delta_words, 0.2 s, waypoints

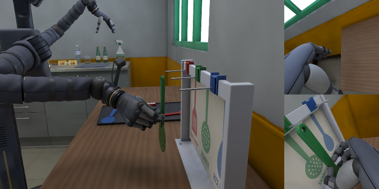R 55 210 581, 90 44 5, 7 -5 -100, 5, tips 18 32 106, 18 61 108, 7 44 68, -10 42 60, -21 40 55. L -246 -61 1567, 0 100 0, -90 0 -44, 96, tips 15 12 123, 21 -106 124, 4 -106 125, -13 -107 122, -28 -104 102. Base. Camera 377, -1 24 97, 100 3 0

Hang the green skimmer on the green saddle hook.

R right 6 up 5 near 19 tipaway 2 cw 4 tipright 3 close 3t500501499i501497499m500500500r500500500l501500500 L away 1 B500500500
